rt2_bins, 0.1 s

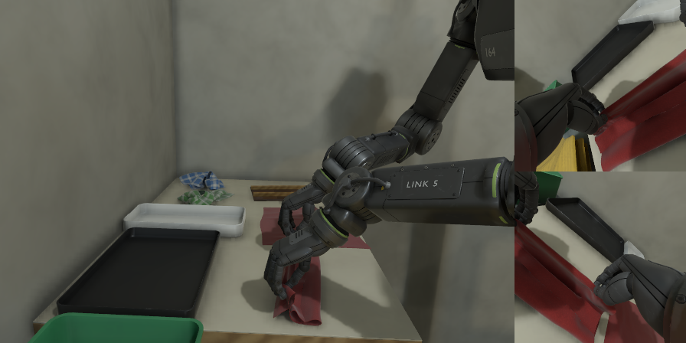R 485 -24 57, 6 3 -100, 100 -4 6, 0, tips 12 40 101, 17 47 105, 3 45 104, -10 42 102, -23 43 91. L 503 151 40, 5 -4 -100, -100 3 -5, 0, tips 14 -39 101, 18 -50 104, 4 -48 103, -10 -46 102, -23 -47 92. Base. Camera 529 714 373, 5 -97 -24, -100 -6 2

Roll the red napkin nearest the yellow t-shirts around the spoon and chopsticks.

0 123 128 128 129 125 128 254 128 128 128 128 128 128 128 128 128 128 128 128 128 128 128 125 128 129 128 127 128 255 128 128 128 128 128 128 128 128 128 128 128 128 128 128 128 128 128 128
